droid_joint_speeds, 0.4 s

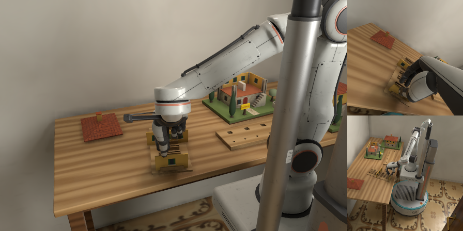R joints -77 -12 133 -69 80 90, 294 310 93, 9 -2 -100, 97 -24 9, 10, tips 21 51 176, 34 82 178, 9 82 178, -14 57 94, -30 55 85. Torso joints 374. Base. Camera -460 531 621, 84 -29 -46, -34 -94 -3

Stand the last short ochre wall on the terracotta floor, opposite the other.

[0.00, 0.07, 0.10, 0.00, -0.16, 0.17, 0.93, 0.000, 0.000, 0.000, 0.000, 0.000, 0.000, 0.000, 0.000, 0.000, 0.000, 0.000, 0.000, 0.000, 0.000, 0.000, 0.000, 0.000, 0.000, 0.000]
